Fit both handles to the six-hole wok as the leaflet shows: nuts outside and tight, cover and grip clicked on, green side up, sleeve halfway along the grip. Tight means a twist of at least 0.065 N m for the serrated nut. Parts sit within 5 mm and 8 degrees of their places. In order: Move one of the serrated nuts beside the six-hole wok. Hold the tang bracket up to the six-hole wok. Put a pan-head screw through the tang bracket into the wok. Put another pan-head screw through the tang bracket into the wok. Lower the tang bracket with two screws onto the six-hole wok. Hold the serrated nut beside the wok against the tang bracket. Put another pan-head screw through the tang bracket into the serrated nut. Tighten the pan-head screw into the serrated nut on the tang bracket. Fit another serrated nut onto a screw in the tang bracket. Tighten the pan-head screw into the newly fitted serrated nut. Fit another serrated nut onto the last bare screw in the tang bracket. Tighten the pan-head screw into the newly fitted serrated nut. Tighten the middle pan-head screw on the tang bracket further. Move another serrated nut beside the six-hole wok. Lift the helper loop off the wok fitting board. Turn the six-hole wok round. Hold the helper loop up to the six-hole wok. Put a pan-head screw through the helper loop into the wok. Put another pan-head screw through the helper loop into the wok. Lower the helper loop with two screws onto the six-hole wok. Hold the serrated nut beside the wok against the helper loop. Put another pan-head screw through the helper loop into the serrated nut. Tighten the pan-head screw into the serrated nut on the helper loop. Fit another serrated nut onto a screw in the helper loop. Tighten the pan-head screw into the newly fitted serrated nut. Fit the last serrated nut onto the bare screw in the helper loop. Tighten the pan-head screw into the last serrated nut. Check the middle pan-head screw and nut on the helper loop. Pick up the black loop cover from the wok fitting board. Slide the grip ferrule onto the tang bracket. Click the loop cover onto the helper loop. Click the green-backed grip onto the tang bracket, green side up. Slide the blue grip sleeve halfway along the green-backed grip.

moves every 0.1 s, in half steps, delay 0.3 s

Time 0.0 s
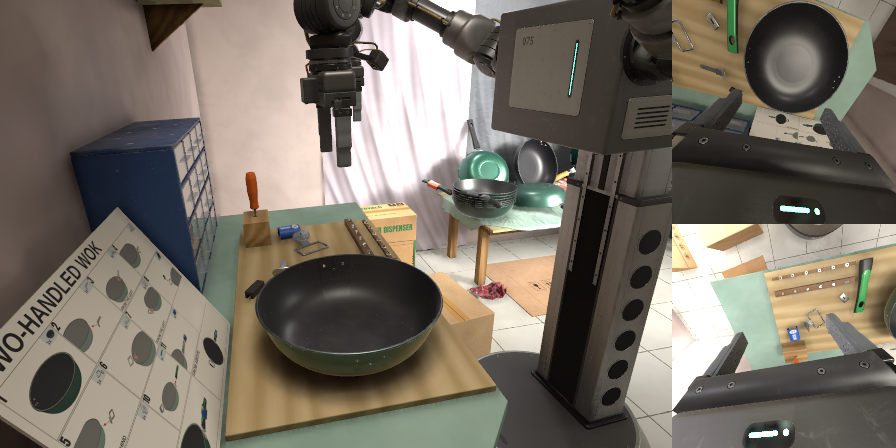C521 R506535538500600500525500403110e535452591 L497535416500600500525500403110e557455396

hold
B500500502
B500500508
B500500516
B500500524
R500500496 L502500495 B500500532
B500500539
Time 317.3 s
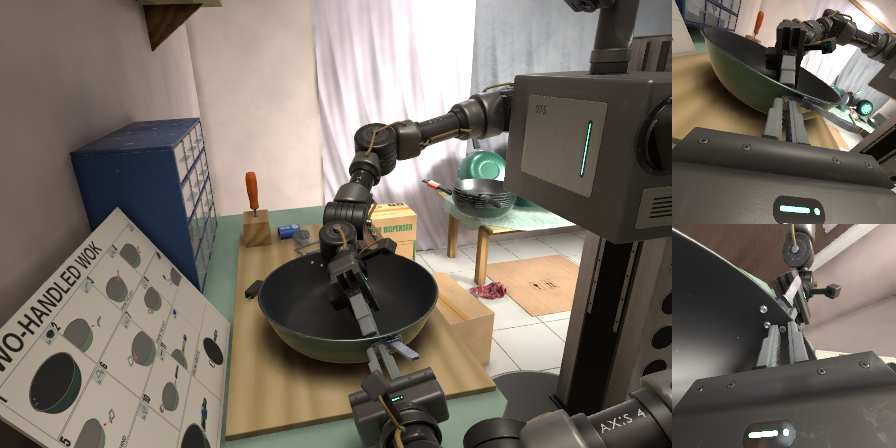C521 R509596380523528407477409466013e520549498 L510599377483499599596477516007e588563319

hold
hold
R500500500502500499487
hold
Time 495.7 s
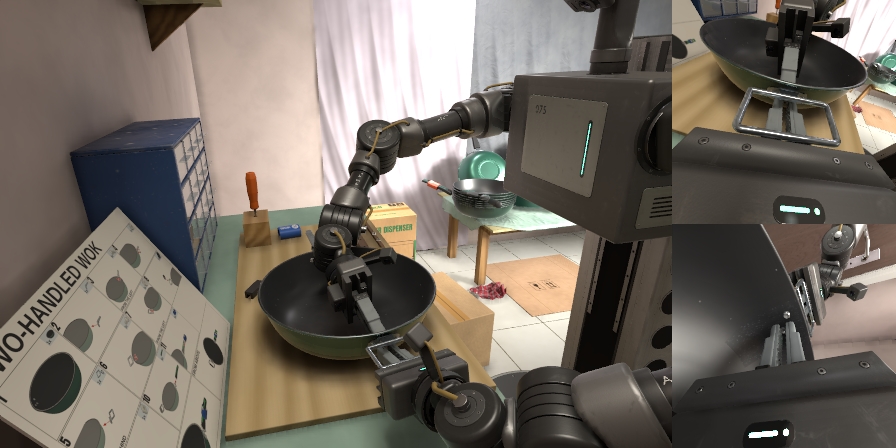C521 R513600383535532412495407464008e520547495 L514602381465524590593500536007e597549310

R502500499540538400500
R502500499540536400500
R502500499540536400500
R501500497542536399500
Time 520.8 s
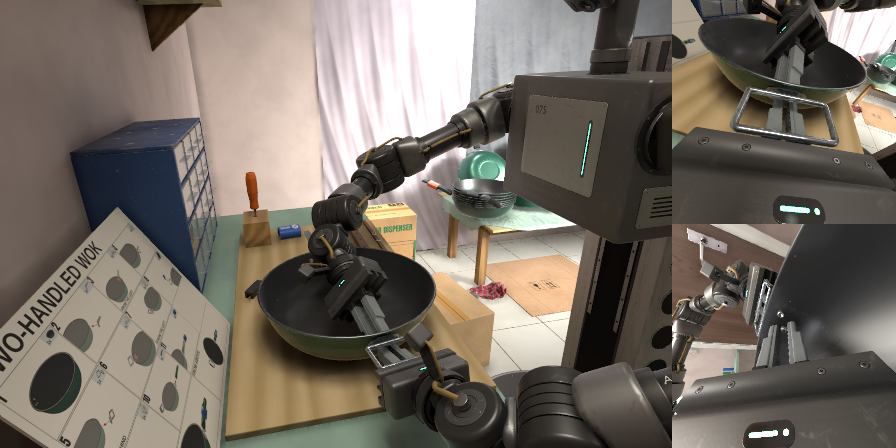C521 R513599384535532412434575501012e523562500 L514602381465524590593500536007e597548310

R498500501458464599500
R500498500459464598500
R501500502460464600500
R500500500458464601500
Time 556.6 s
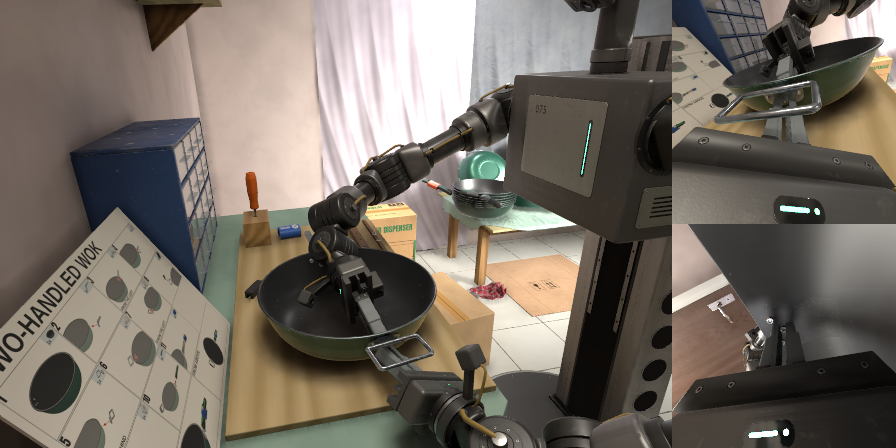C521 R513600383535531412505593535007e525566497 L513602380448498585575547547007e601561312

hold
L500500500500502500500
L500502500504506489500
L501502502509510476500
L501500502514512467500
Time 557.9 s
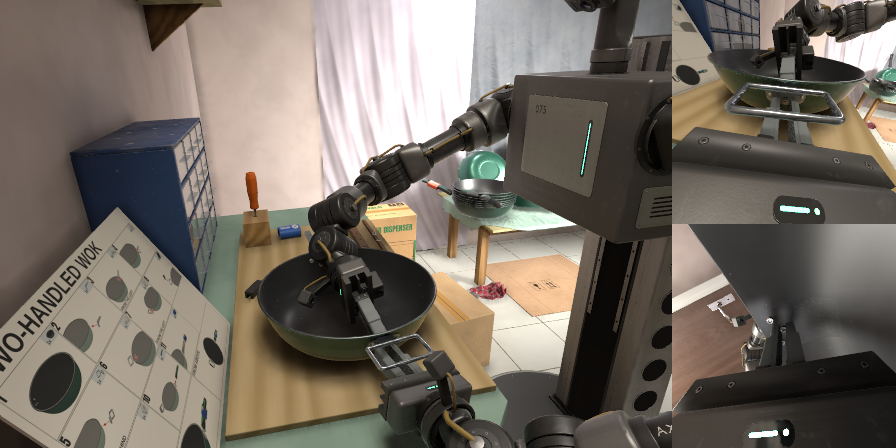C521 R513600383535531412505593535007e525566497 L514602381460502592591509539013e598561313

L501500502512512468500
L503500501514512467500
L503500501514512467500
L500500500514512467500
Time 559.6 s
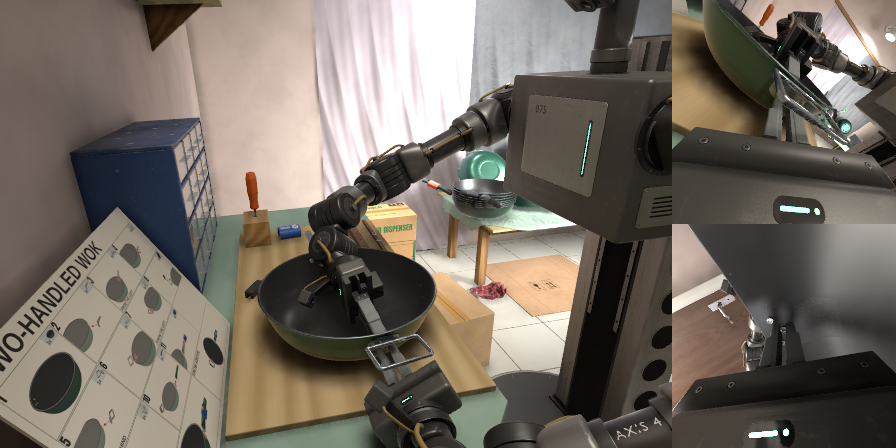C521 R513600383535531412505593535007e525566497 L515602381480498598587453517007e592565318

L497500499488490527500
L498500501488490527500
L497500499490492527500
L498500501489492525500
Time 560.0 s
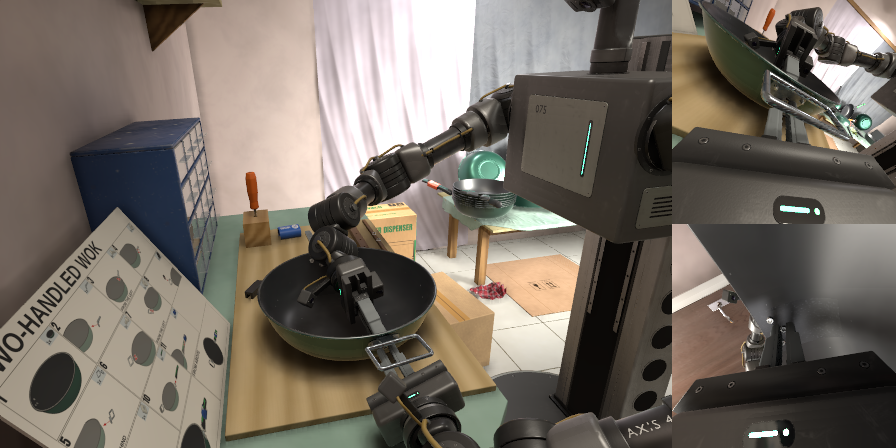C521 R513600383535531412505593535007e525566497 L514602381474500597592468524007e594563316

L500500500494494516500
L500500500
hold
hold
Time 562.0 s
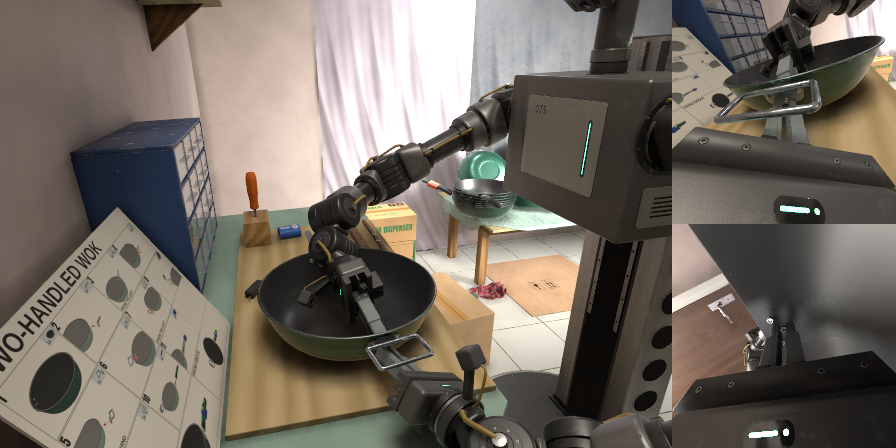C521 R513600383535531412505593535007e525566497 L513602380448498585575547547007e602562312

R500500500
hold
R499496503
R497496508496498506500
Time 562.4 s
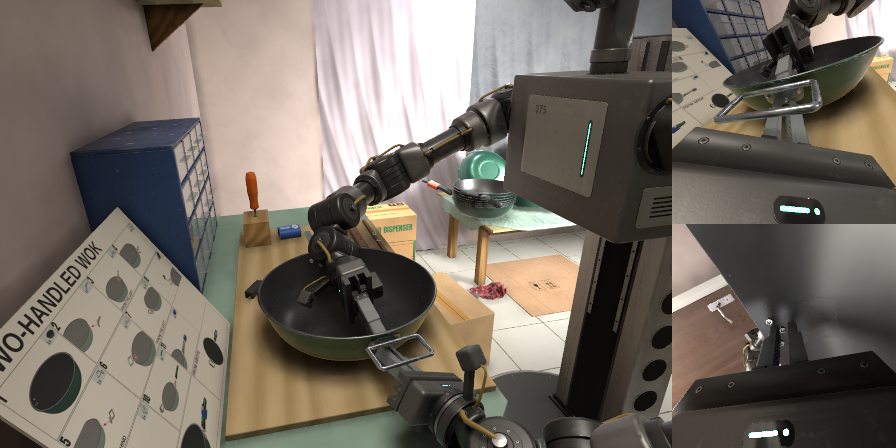C521 R513600383535532412505593536012e525566497 L513602380448498585575547547007e602562312

R496496506483486539500
R497498503469472576500
R500498500460466595500
R501500502459464598500
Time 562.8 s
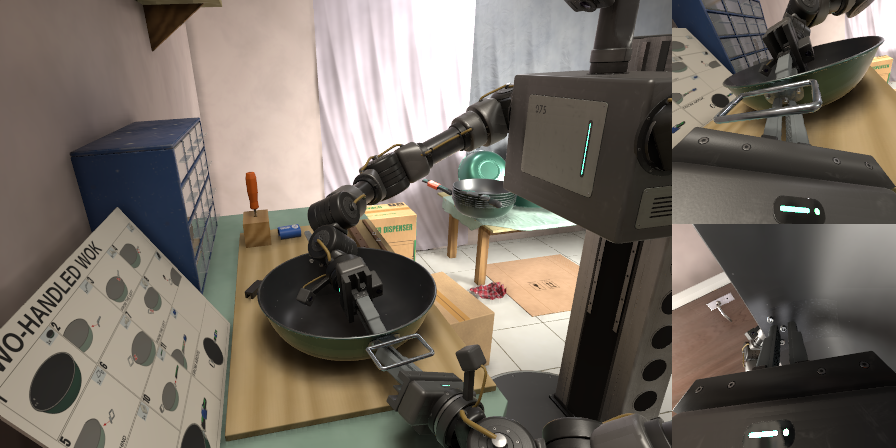C521 R513600384534532412501594534012e525566497 L513602380448498585575547547007e602562312

R501500502458464601500
R500500500458464601500
R500500500459464598500
R500500500459464598500
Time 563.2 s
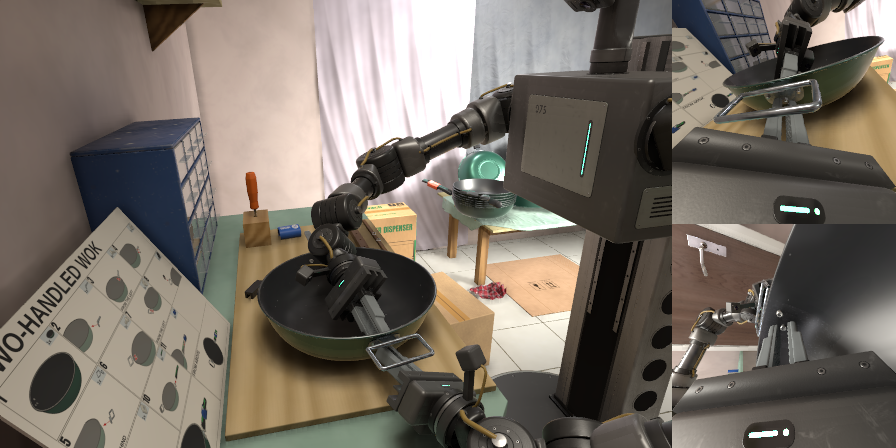C521 R513599384535532412436577503012e523562499 L513602380448498585575547547007e602562312

R501500502458464599500
R501500502458464601500
R500500500458464601500
R500498500458464601500
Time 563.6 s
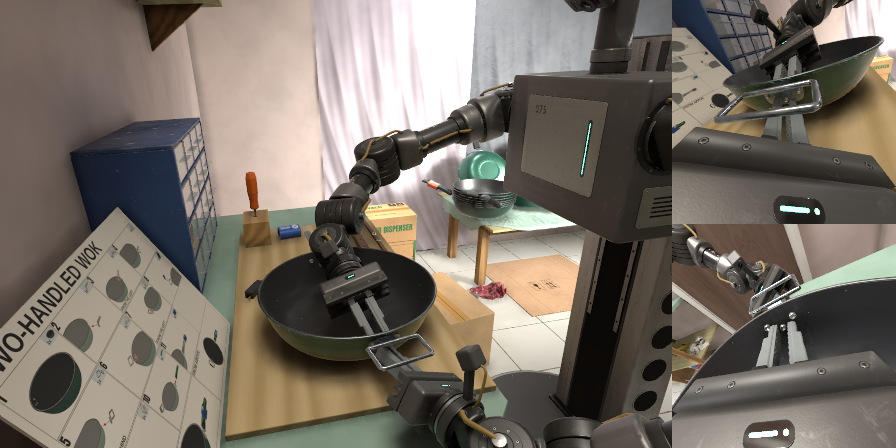C521 R513599384535532412406514468012e521557500 L513602380448498585575547547007e602562312

R500500500459464598500
R500500500459464598500
R500500500459464598500
R500500500463466592500
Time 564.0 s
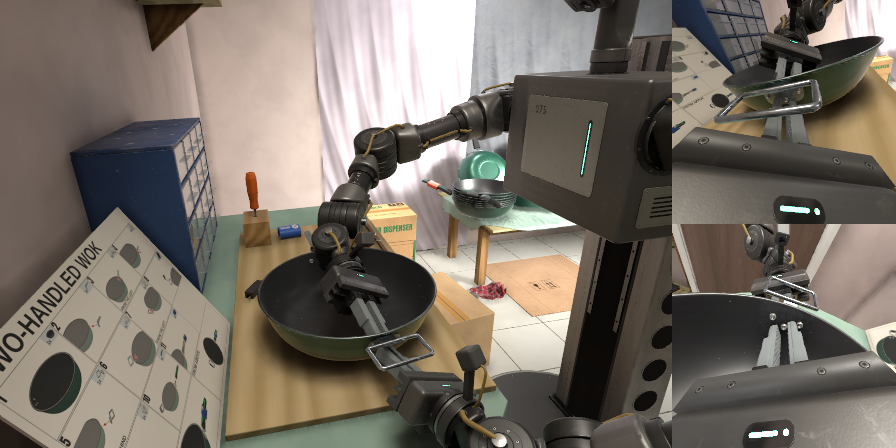C521 R513599384534532412434441453012e520551499 L513602380448498585575547547007e602562312

R503500497475478560500
R504502494
R502502495
R501500497500500500500
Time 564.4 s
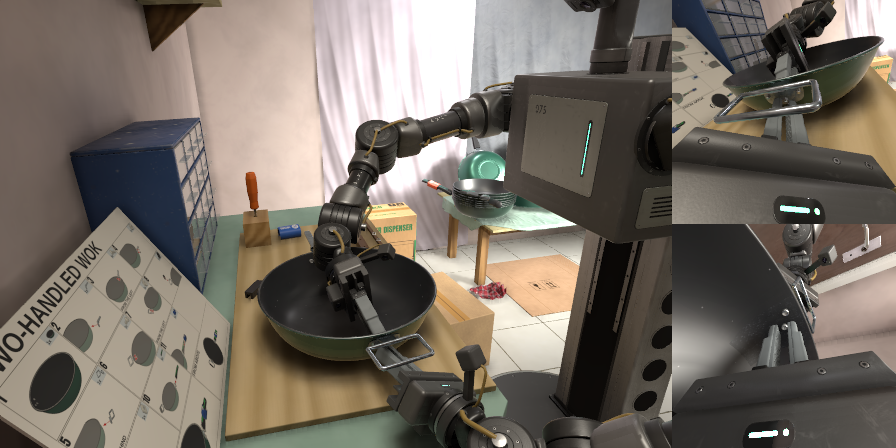C521 R513599384535532412497406465012e520547496 L513602380448498585575547547007e602562312

hold
hold
hold
R500500500500500500488
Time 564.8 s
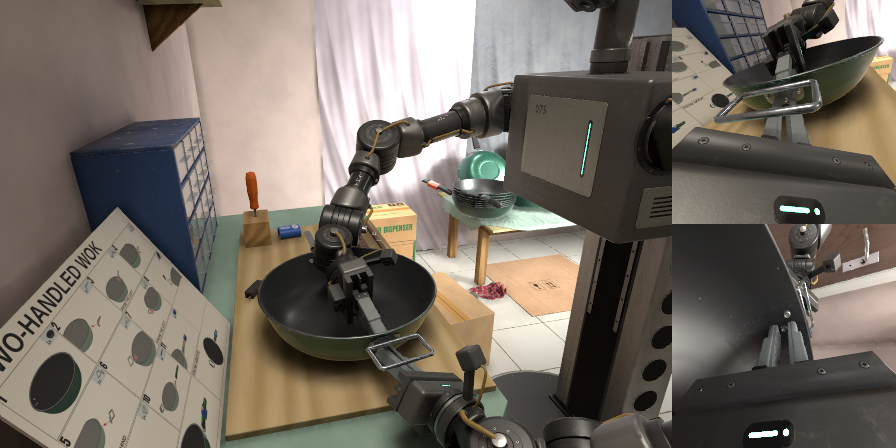C521 R513600383535532412502406467012e521547495 L513602380448498585575547547007e602562312

hold
hold
hold
R501500502510508478500
R501500502523522441500
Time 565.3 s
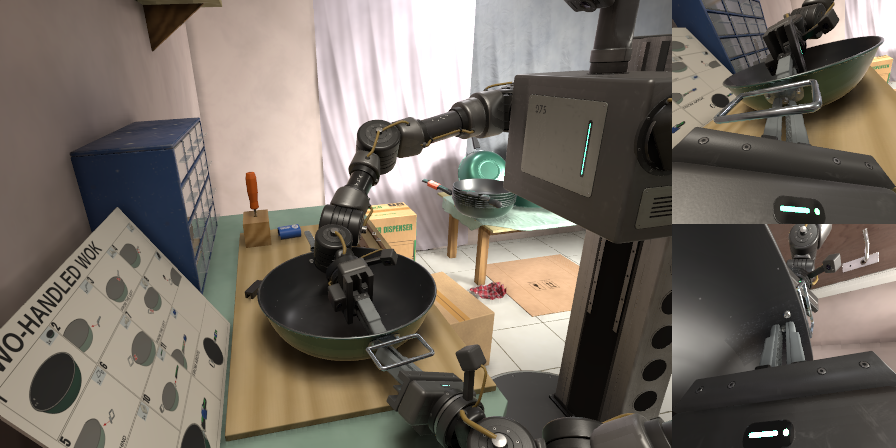C521 R513600383535532412502406467007e521547494 L513602380448498585575547547007e602562312

R500500500537532413500
R498500501541536402500
R498502501542536401500
R498502501542538399500
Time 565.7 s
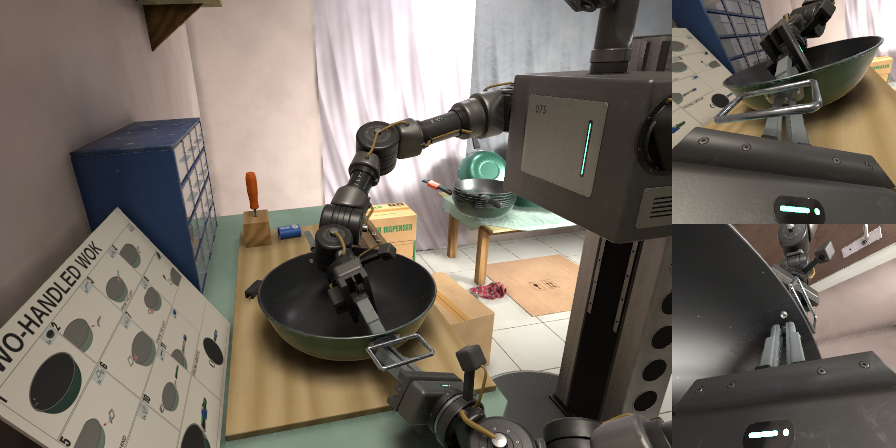C521 R513600383535531412474413459007e520548496 L513602380448498585575547547007e602562312

R498502501542538399500
R498502501541536402500
R498500501542536399500
R500500500542536399500
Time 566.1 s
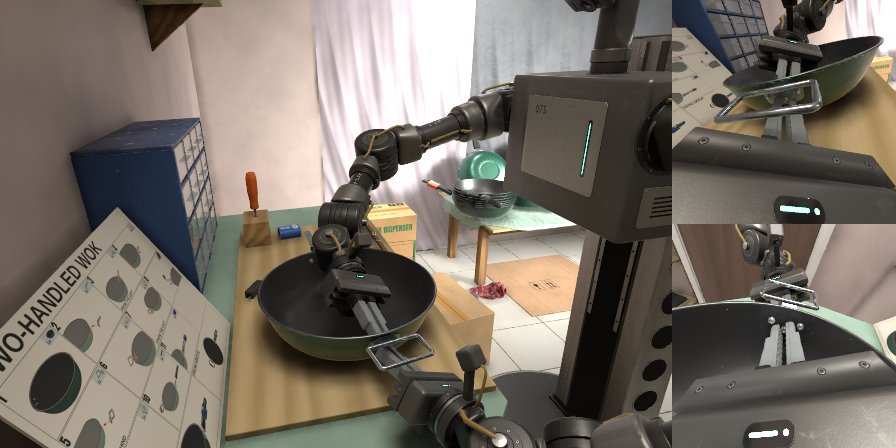C521 R513599383535532412422457454007e520552498 L513602380448498585575547547007e602562312

R500500500542538399500
R498498501541538402500
R498498501542538399500
R497498499541536402500
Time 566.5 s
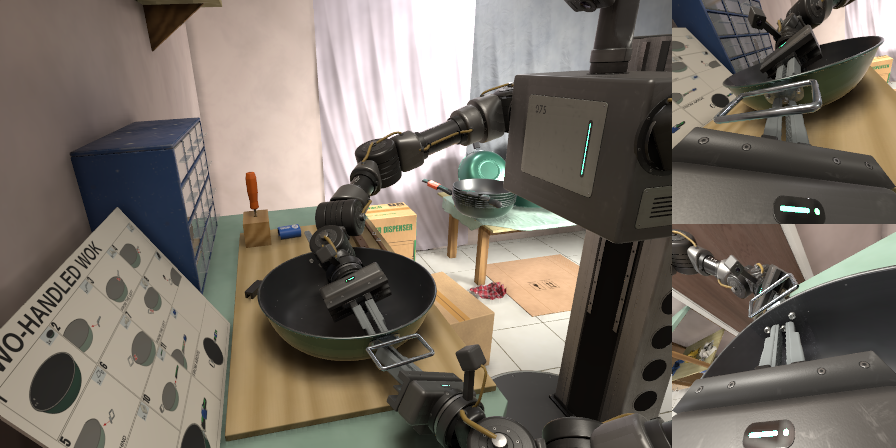C521 R513600383535532412411540479007e522557499 L513602380448498585575547547007e602562312

R497498499540536400500 L501500502
R497500499541536402500
R500500500534530420500
R502500499518514458500
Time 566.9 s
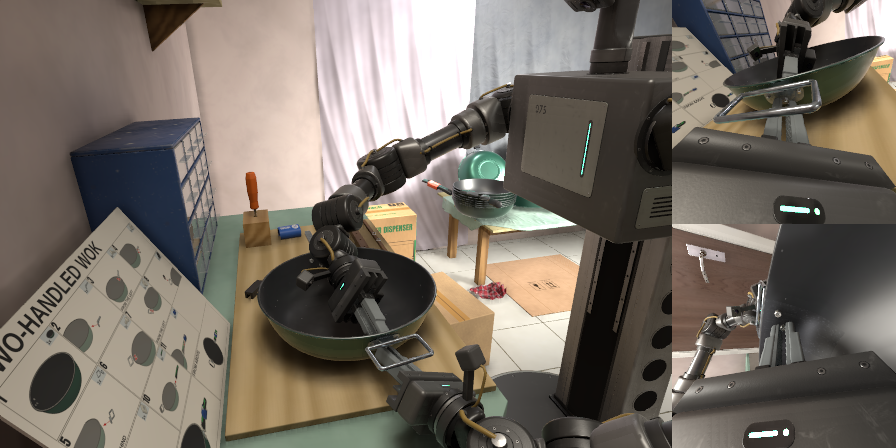C521 R513600383535532412458590516007e523562499 L513602380448498585575547547007e602562312

hold
R501500497500500500500
hold
hold
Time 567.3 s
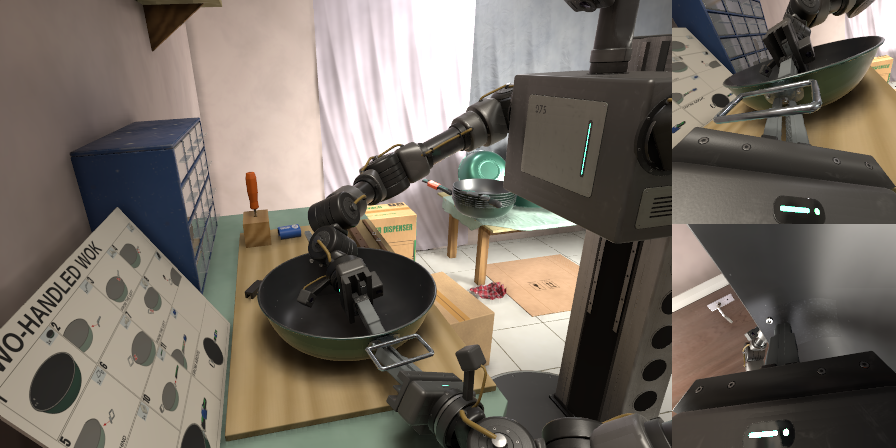C521 R513600383535532412505593536000e525566497 L513602380448498585575547547007e602562312

R500500500500500500500 L500500500500500500500
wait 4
R500500500500500500512
hold
hold
hold
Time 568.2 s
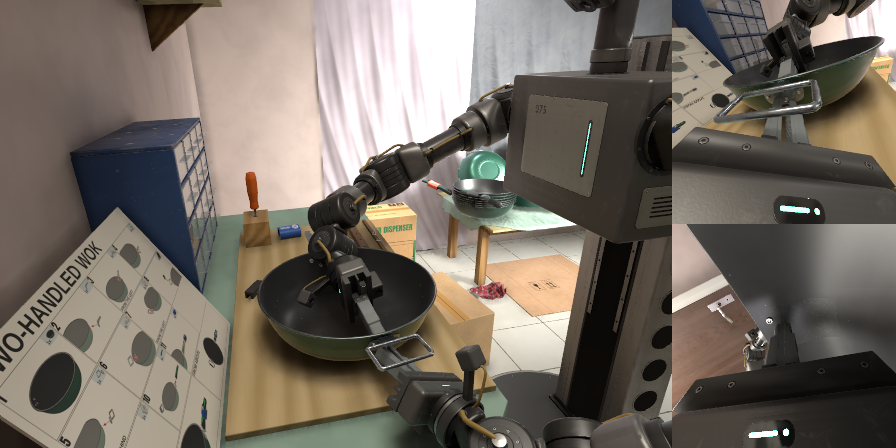C521 R513600383535532412505593536000e525566497 L513602380448498585575547547007e602562312

hold
R499498503
R498498505494496511500
R498498505480484547500
R501500502467470581500
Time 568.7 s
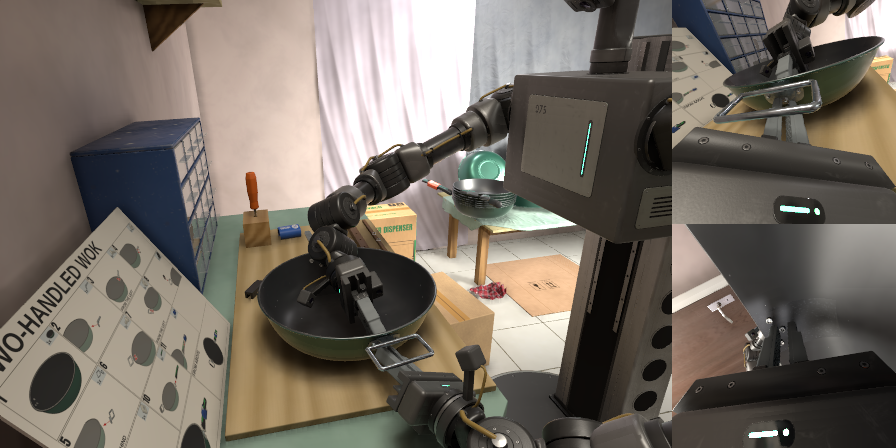C521 R513600383535532412505593536012e525566497 L513602380448498585575547547007e602562312

R500500500461464597500
R500500500458464601500
R500498500458464599500
R500500500458464599500
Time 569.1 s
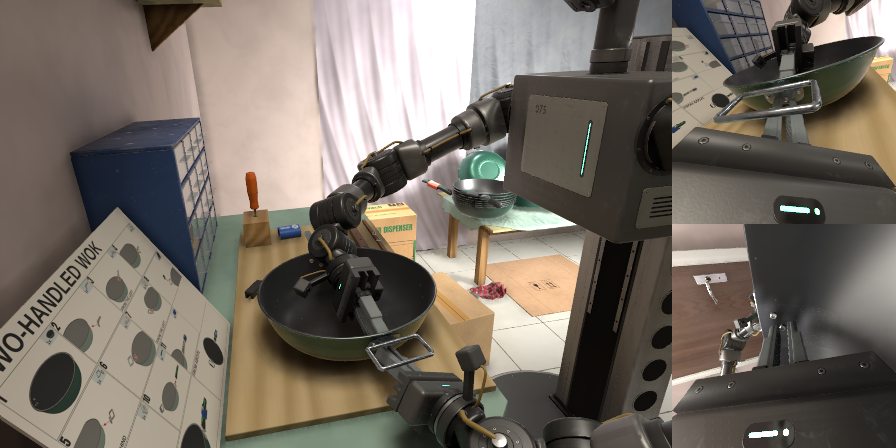C521 R513600384535532412465592519012e524564499 L513602380448498585575547547007e602562312

R500500500458464601500
R500500500460466600500
R501498502459464598500
R500500500458464601500
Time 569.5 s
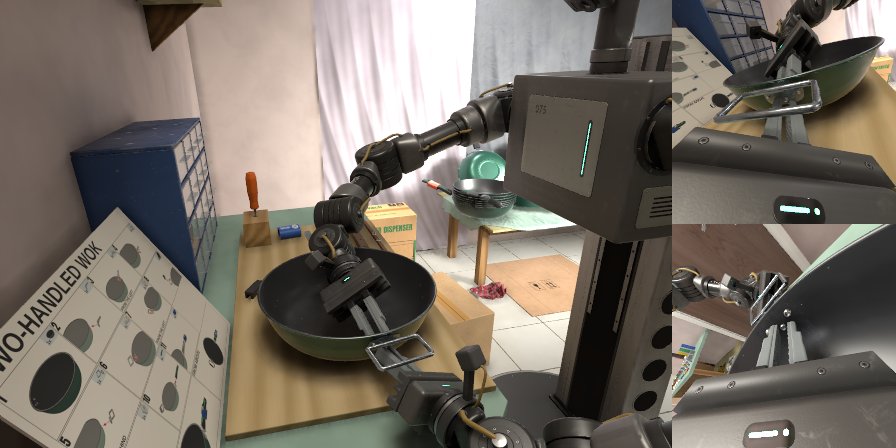C521 R513600384535532412413546482012e522559500 L513602380448498585575547547007e602562312

R500500500458464599500
R500500500458464599500
R500500500458464601500
R500500500460464600500
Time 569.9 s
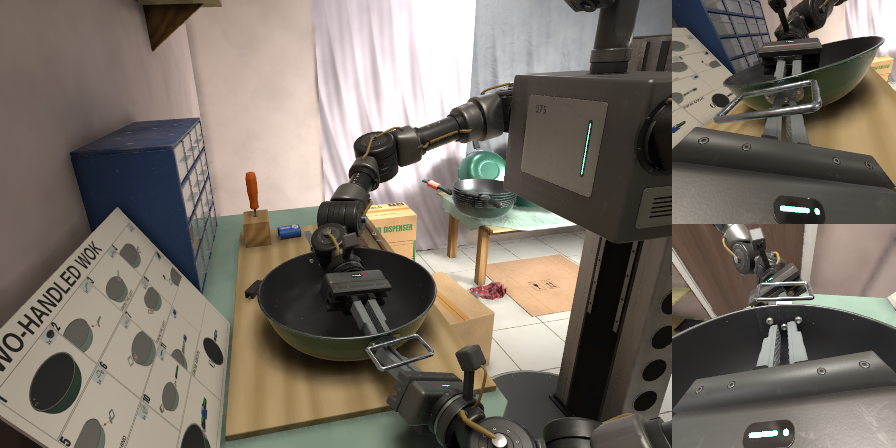C521 R513600384534532412414472457012e520554500 L513602380448498585575547547007e602562312

R500498500459464598500
R500500500463468587500
R503500497478480552500
R504502494
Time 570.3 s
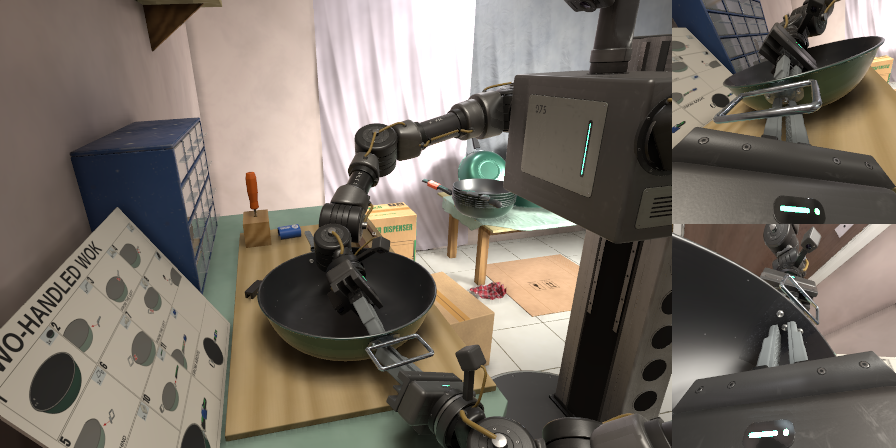C521 R513600384534532412459420456012e520549498 L513602380448498585575547547007e602562312

R502502495499500503500
hold
hold
R500500500500500500488
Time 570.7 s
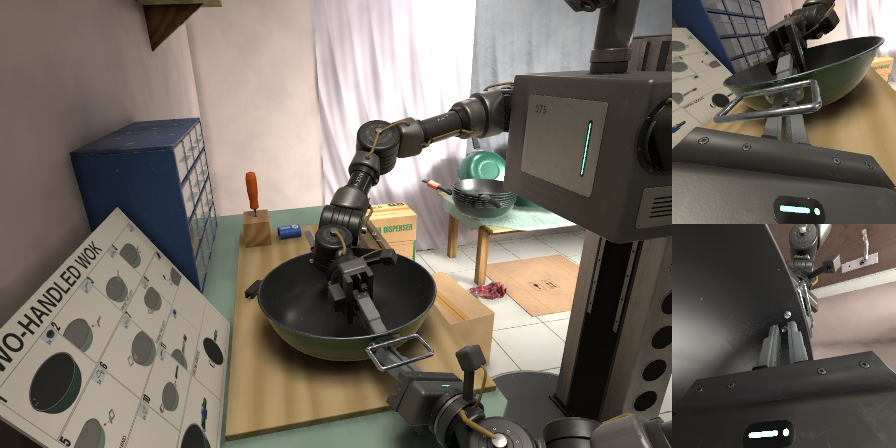C521 R513600383535531412502405467012e520547495 L513602380448498585575547547007e602562312

hold
hold
hold
R500502500501500497500
R500502500513510472500
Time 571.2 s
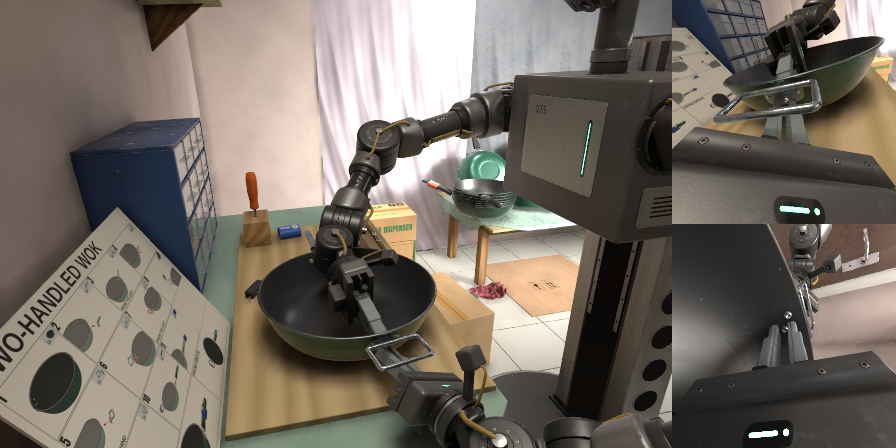C521 R513600383535531412502405468010e521547494 L513602380448498585575547547007e602562312

R500502500529524434500
R500502500537534408500
R500502500542536399500
R498502501543536398500
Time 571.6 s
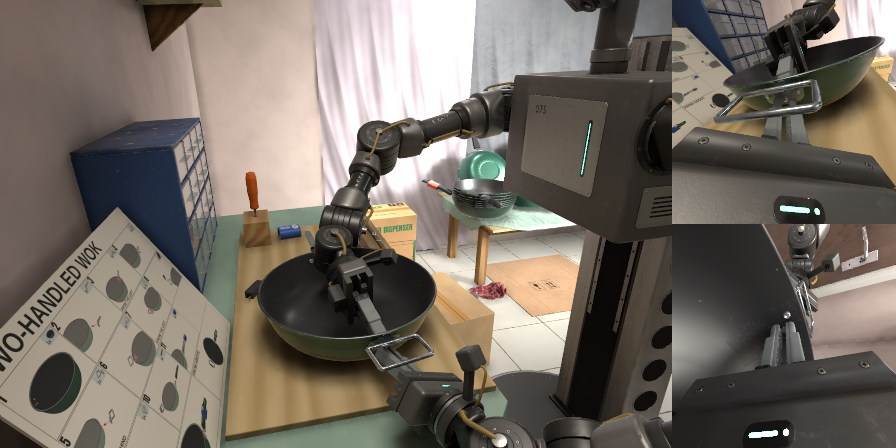C521 R513600383535531412495406465007e521547495 L513602380448498585575547547007e602562312

R500502500543536398500
R500502500542538401500
R501502502542538399500
R501502502542538399500
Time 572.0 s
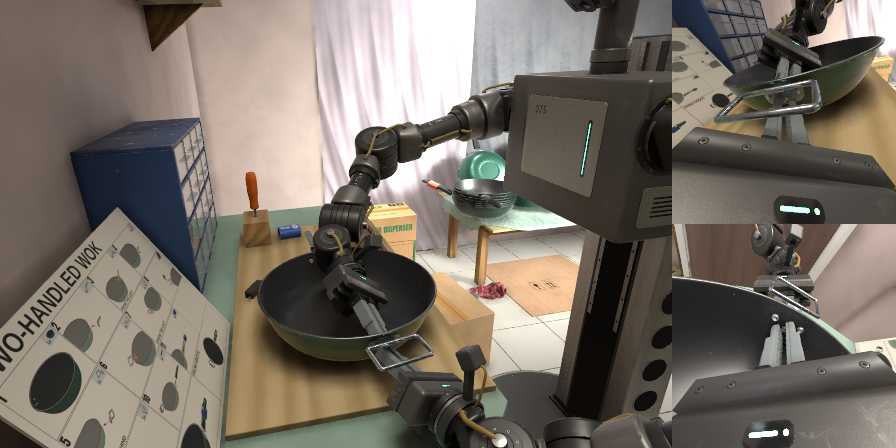C521 R513600383535531412432444453007e520551497 L513602380448498585575547547007e602562312

R501502502542536399500
R501502502542536399500
R500500500540536400500
R500500500542536399500
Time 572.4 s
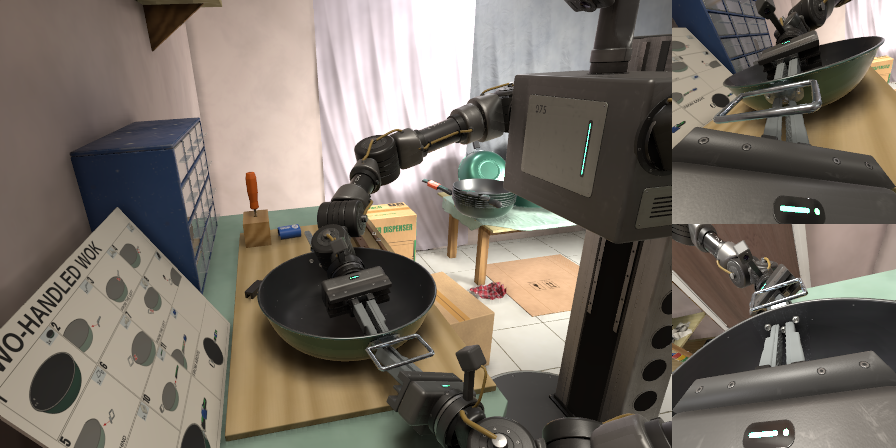C521 R513600383534532411406506466007e521556499 L513602380448498585575547547007e602562312

R499498498542536399500
R497498499542536399500
R497498499541538402500 L501500502
R499500498530528427500
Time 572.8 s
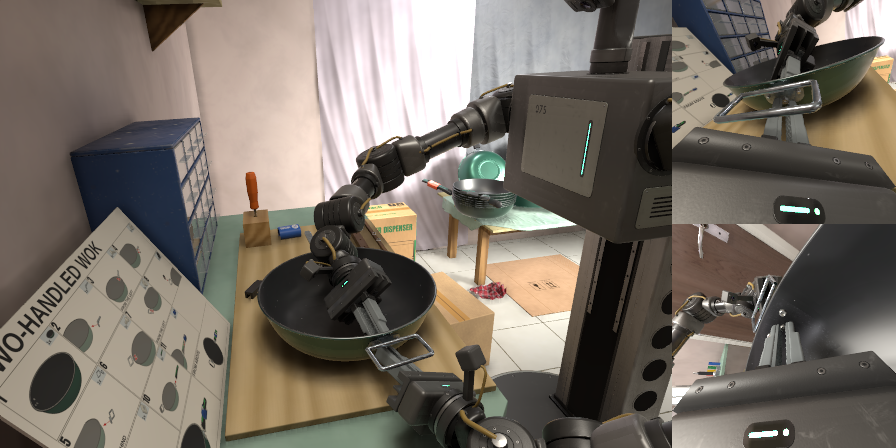C521 R514600383535532412438578504007e523561499 L513602380448498585575547547007e602562312

R499500498513514465500
R499500498
R499500498500500500500
hold
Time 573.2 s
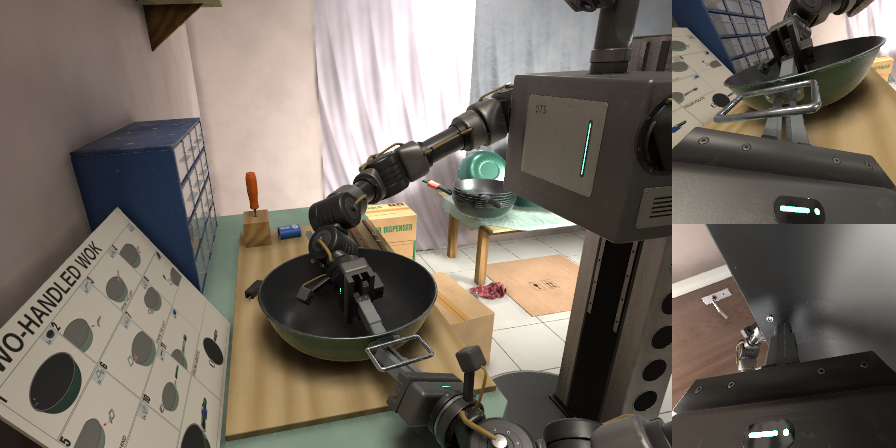C521 R513600383535532412500594535000e525565497 L513602380448498585575547547007e602562312

hold
R500500500500500500512 L500500500
hold
hold
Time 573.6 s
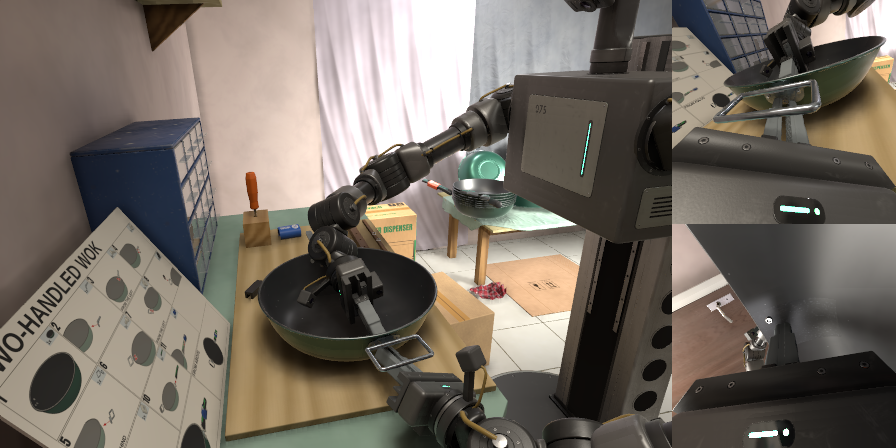C521 R513600383535532412505593536000e525565497 L513602380448498585575547547007e602562312

hold
hold
R499498503
R498498505498498505500
